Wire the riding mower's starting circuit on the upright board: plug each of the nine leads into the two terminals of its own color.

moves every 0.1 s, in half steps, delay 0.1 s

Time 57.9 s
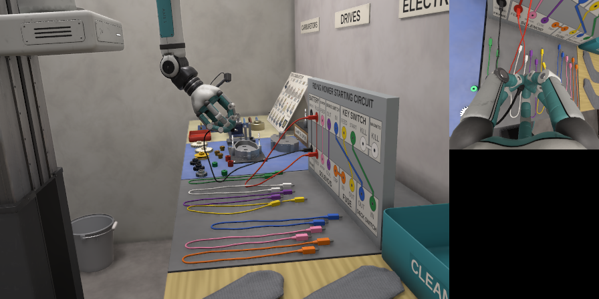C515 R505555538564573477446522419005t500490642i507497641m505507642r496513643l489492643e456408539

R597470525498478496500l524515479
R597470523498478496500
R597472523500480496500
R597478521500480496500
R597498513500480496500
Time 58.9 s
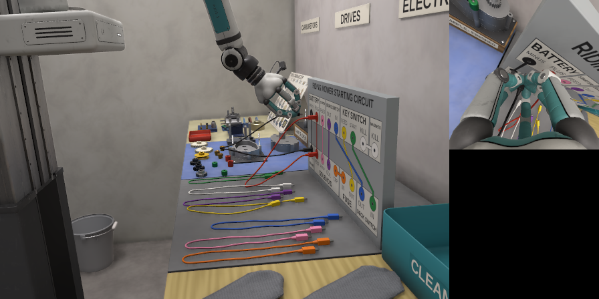C515 R556551549572570498476522405005t500491642i507497641m505507642r496513643l489492643e474415525

R508500498
hold
hold
hold
hold
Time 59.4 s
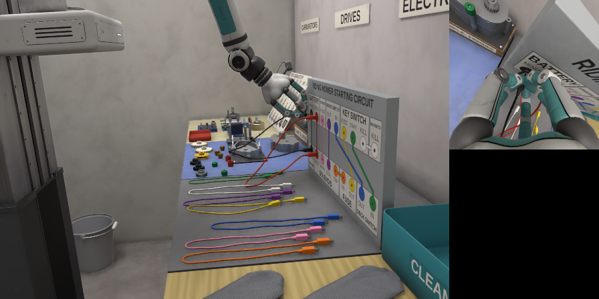C515 R558551550572569499477522405005t500491642i507497641m505507642r496513643l489492643e475416524

hold
hold
R500496498
R504496498500502500500
R506496498
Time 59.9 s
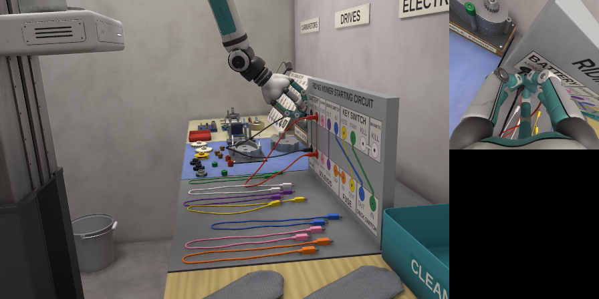C515 R558551550572569499477522405005t500491642i507497641m505507642r496513643l489492643e475416524

R506498498r509475481
R508498498
R508498498
hold
hold
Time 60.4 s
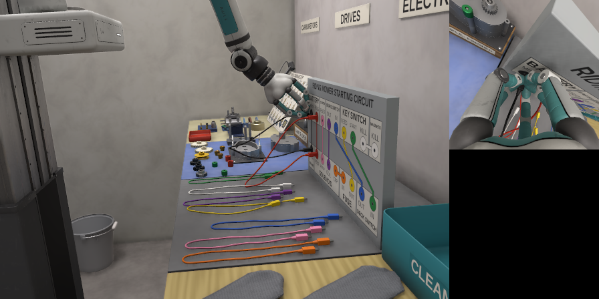C515 R560551550572569498476522405005t500491642i507498641m505507642r496513643l489492643e475417524

hold
R502498498500500498500t500517487i476508479m484478477r511472476l528517474
R504498498500500496500t500520484i472509474m482475472r514469471l531518469
R506498498500500494500i472509473m482474471r514468470l532518468
R506500498502500492500t500520484l532518467
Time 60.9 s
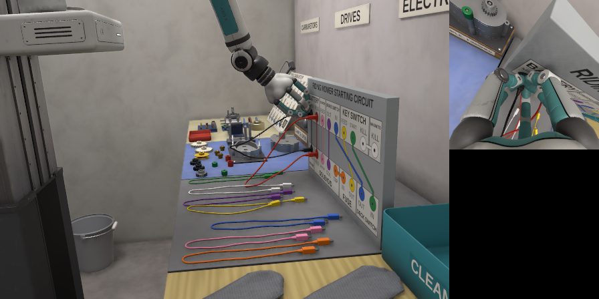C515 R561551550573568498476523406005t500491641i507498640m505507642r496513643l489492643e475418524

R508500498502500492500r517470469l532517468
R512500499500500492500
R514498499
R516498499500500496500
R518498499500500496500
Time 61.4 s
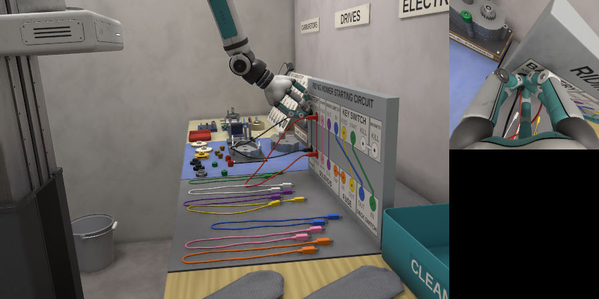C515 R561551550576565499478524406005t500492641i506498640m505507641r496513643l489492643e476420525

R520498499
R522498499m482474471
R524498499500500498500
R520498499501500488500
R514496499501500478500
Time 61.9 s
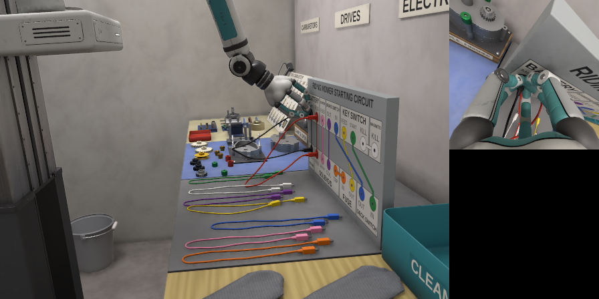C515 R562551550578562499479525406005t500492641i506499640m504508641r496513643l489492643e476421526

R510494499503500484500
R508494498
hold
hold
R510492499500502496500
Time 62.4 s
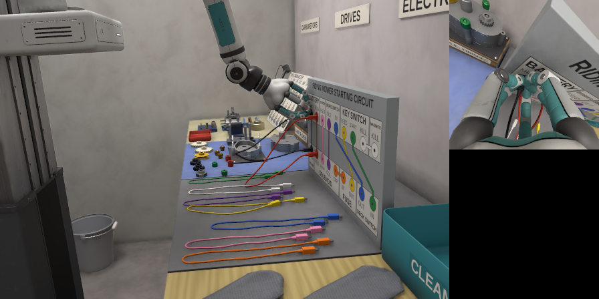C515 R562551550583556499481527406004t500492641i506498640m505507641r496513643l489492643e476423527

R506492498t500517487i476507478m484477475r515473473l529515473
R500492498t500504496i491503492m493490490r506486488l514509488
R498492498500500498500t500488504i511496504m506507503r494503501l494501501
Rt500482505i519494506m511515505r489509503l486499503
R498492498i520494507r488510504l484499504
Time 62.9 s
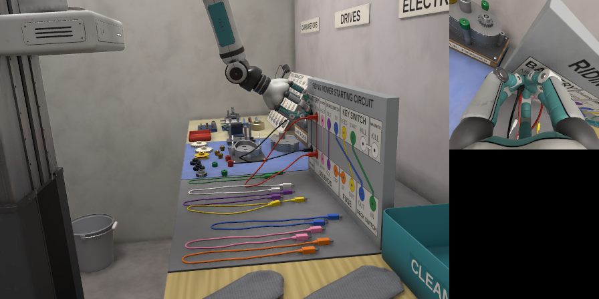C515 R562551550583555499480527406012t500486643i509497641m507510642r494515643l486492643e476422527

R500490500t500488504i521494507r488509504l485500504
R502490500t500491503i519494506r495503502l494500502
R502488500i519493505r499499500l500501500
R496484500t500494502i519493505l503500499
R486476499i519493505
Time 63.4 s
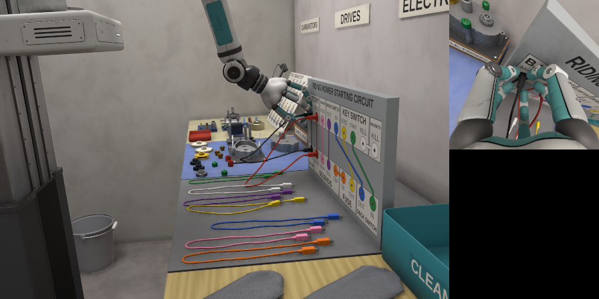C515 R560549550584555499481527406040t500472647i521494644m516522646r483523647l473492647e475421527

R472470496t500501500i517493506r501499500
R454464496500498504500t500503499
R441466487500498508500i500500501
R436470470500498508500t500502499i490504498
R441484449499498510500i488504497
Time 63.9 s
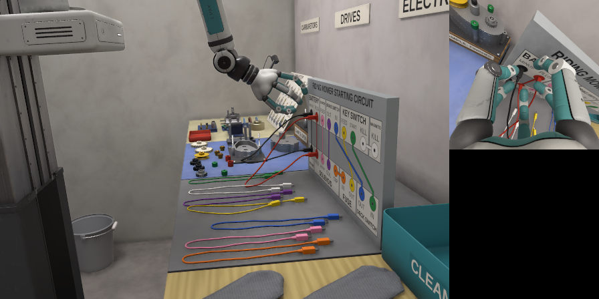C515 R549542548582558500481527406039t500472647i537488650m516522646r484522647l474491646e469408526

R454502425499498510500t500501500
R465514410499498510500
R467520404499498510500i498501499
R467520404499498510500
R467518404499498510500
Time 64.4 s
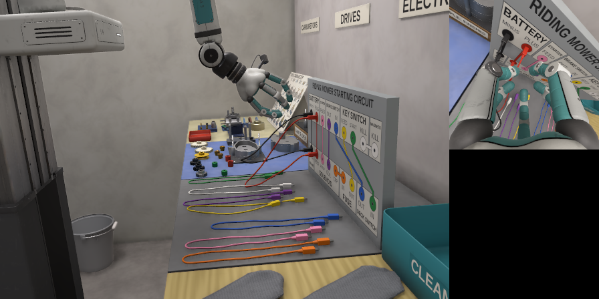C515 R538544526576565501481524405038t500473647i526491647m516522646r484522647l474491646e473403514

R469520406500498508500
R469526410500498508500
R474540428499498510500
R485560453499498510500
R491580475499498510500
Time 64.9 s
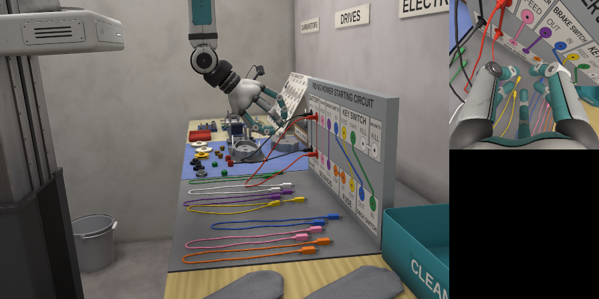C515 R531553504570572502481522404038t500473647i526492646m516522646r484522647l474491646e482409500

R497592490499498510500
R498596498499498510500
R498596498499498510500
R496592498500498508500
R498582498500498504500
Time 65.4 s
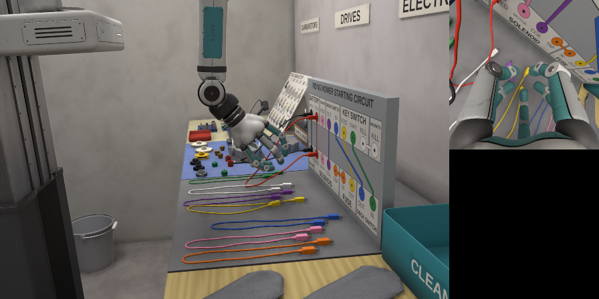C515 R530577502563577503481520404038t500473647i526492646m516522646r484522647l474491646e490427500

R498560498500498502500
R498536498
R498516500
hold
R498498498
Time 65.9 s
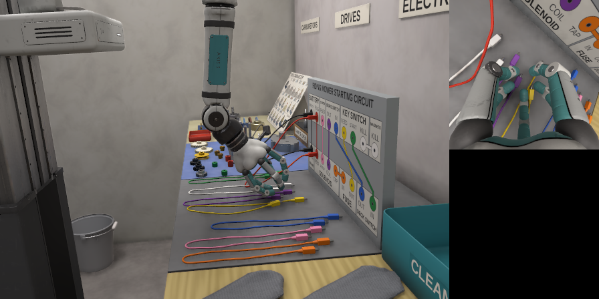C515 R530592502561579504481519404038t500473647i526492646m516522646r484522647l474491646e492441500

hold
hold
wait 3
R500508500500498500500
R502518500
R500520498500498500500
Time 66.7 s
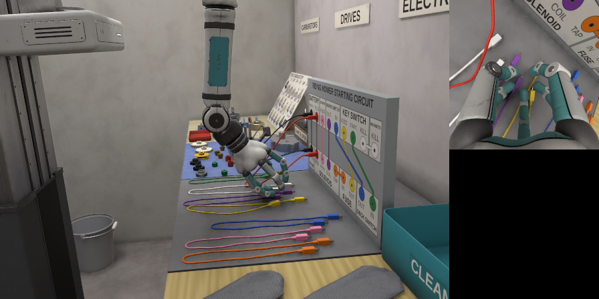C515 R530595502561579504482519403038t500473647i526492646m516522646r484522647l474491646e493443500

R500516498
R498510498
hold
R500500500
Rr499501500
Rl499500501
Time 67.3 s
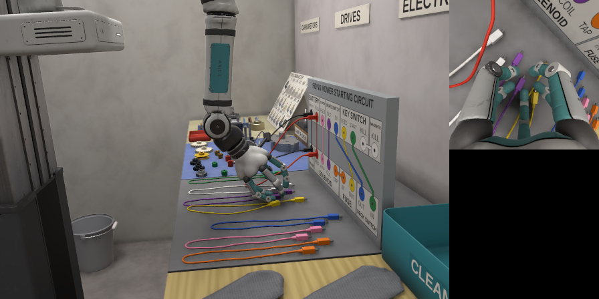C515 R530597502561579504483519403038t500473647i526492646m516522646r485522646l476492646e493446500

hold
Rt500502500i499500500m500499500r500499501l500501501
R498500498t500505500i495501500m498496500r502496500l503502500
R498502498t500508500i492503500m496493500r504493500l507503500
R500504498t500505500i490503500m494491500r502496500l504502500
R500504498t500505500i495502500m497496500r502496500l504502500
R498504498t500505500i495502500m497496500r498501500l498500500
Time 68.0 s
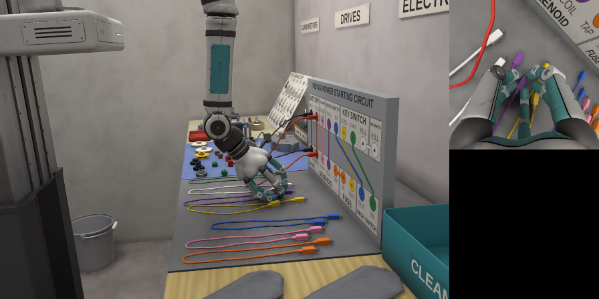C515 R530598502561579504483519403023t500480647i518494647m511515647r489517646l481493646e493447500

Rt500503498i496501497m497497497r502496498l504503498
Rt500509494i486505491m491488491r507487492l514506492
R498498498t500516489i477507483m486481483r514478484l524510484
R498482498t500519487i475508479m484479480r516474478l528512478
R498462498i479507483r513476480
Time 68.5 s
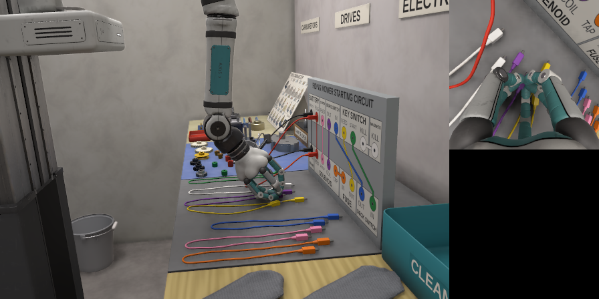C515 R530597502561579504483519403006t500490642i507497640m505508641r495513643l489491643e493446500

R498444498t500514490m487482484r512477481l523514480
R498436498t500512492i483506487m489484486r510479484l521513483
R498456498t500507496i489504493m493489492r506484490l515511489
hold
Rt500509495i487505491m492488491r507482488l517511488
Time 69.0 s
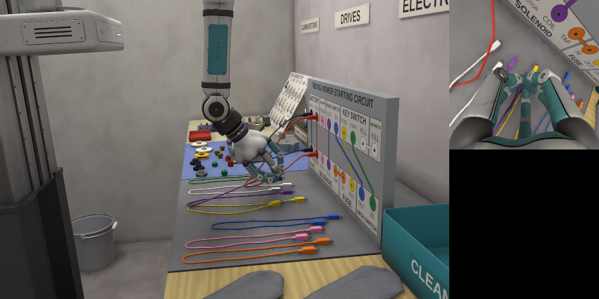C515 R530586502561579504483519403007t500489642i508497641m505508641r495513643l488492643e492435499

Rt500509494m491488490l517511487
R496494496
R489476481
R480454463502502498500
R473438444502502496500
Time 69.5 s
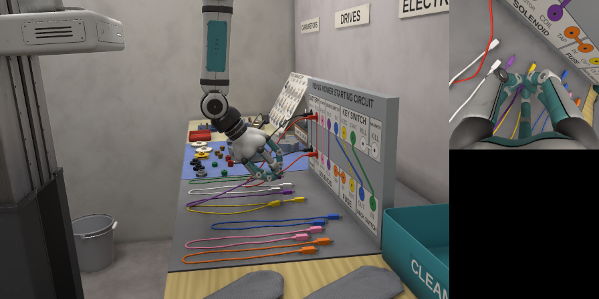C515 R528581499562579504482519403006t500490642i507497641m505508641r495513643l488492643e491430496

R476430435500502496500t500510494i485505489m491486489r508480486l518512486
R492428429500502496500t500512492i482506486m489484486r510478483l521513483
R508432426500502496500t500514490i480507483m487482483r512476480l523514480
R522438431500502496500
R533446444500502496500i480507484
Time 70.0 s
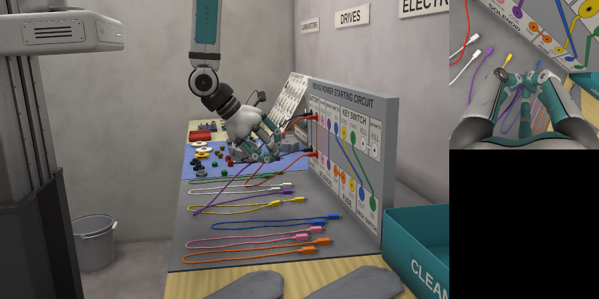C515 R528563480565576504481521404006t500490642i507498640m505507641r496513643l489492643e487413477

R541470480500502496500
R549494523498502496500t500511492i483506487m489484486r509479483l521513483
R555514557498502496500t500507496i489504492m493489492r506483489l515511489
R556526575500502496500
R550540579500502496500t500509494i487504490m492488490r507482487l517512487
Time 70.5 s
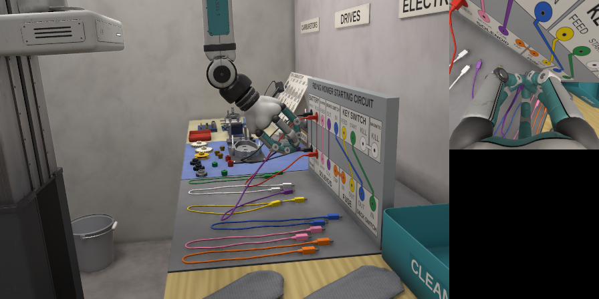C515 R543562487567574502481521404006t500489642i507497641m505508641r495513644l488492643e488415485

R544550573500502494500t500510493i485505489m491486489r508480486l518512486
R538560566500502494500t500512492i483506487m489484486r509478483l521513483
R535562558500502496500t500514490i480507484m487482483r511476480l523514480
R536550544
R539532528500500498500
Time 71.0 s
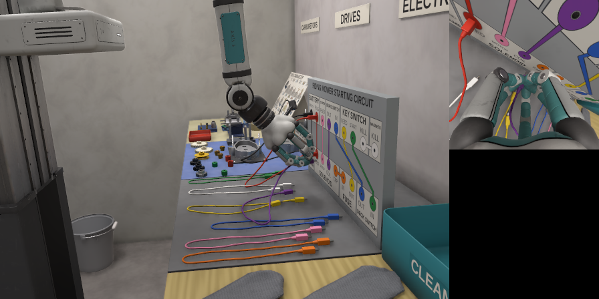C515 R554578505570572501479521404006t500490642i507498640m505507641r496513643l489491643e491433499

R531512512
R520502501
R508496498
R502496498
R498498498l523515480
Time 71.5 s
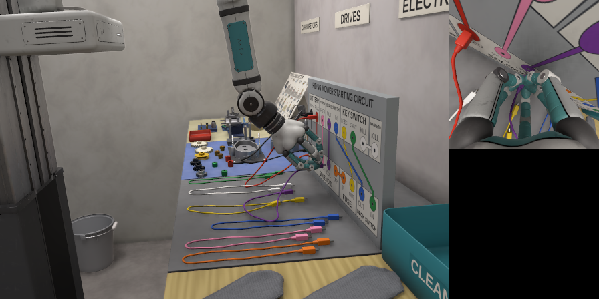C515 R559579507570571501480521404006t500490642i507498640m505507641r496513643l489491643e492436500

hold
hold
Rr510476480
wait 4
R502496498502500498500
R504496498
R506496498
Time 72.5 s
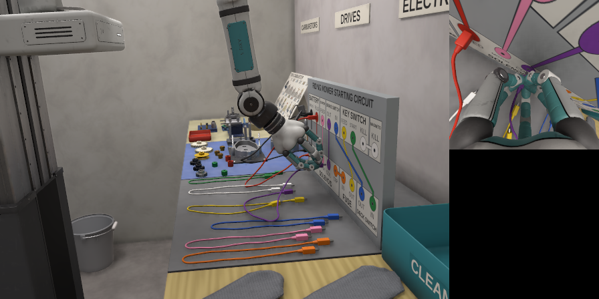C515 R560579507571571502480522405006t500490642i507498640m505507641r496513643l489492643e492436500

R508498500
R508498500
R506498498
R506496498
hold
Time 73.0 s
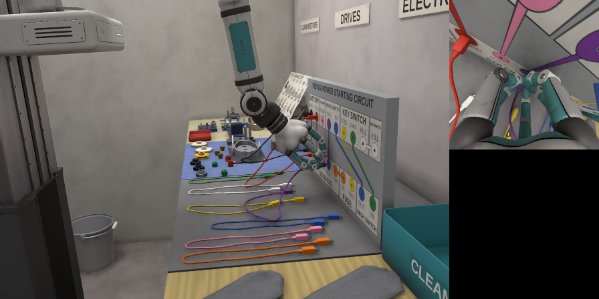C515 R562579507571571502480522405005t500490642i507498640m505507641r496513643l489492643e492437500

R504498498500500498500
hold
hold
R504496498500500498500t500517487i477508479m485479478r512472475l527517475
R506498498t500520484i473509474m483476474r515469470l531518470
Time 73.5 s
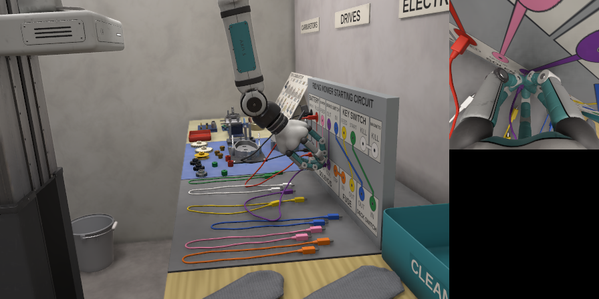C515 R562580507571571501480522405005t500490642i507498640m505507641r495513643l489491643e492437500

R508498498500500496500i473509473m483475472r515469469l531518468
R510498499500500494500t500520484r517470469l532517469
R512498501500500494500
R514496501500500494500m483475473
R516496501500500494500
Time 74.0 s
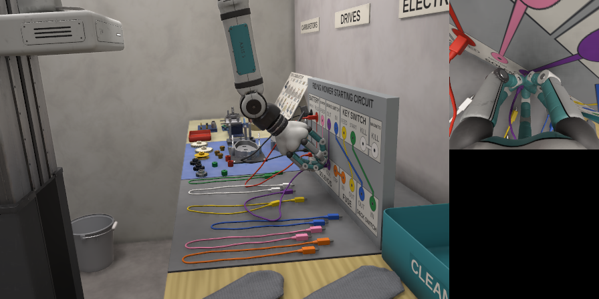C515 R562580507573569501480523405004t500491641i506498640m504507640r496512643l489491643e492438500

R518496501500500494500
R522496501i473508474
R524496499l531518469
R522496499
R524496501
